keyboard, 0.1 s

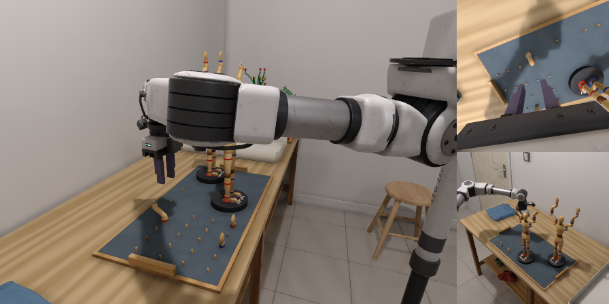R -165 322 692, 2 100 0, 43 -1 90, 32. Base. Camera 486, 0 34 94, 100 -1 0

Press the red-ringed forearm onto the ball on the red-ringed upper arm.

> a2 f16 w2 q2
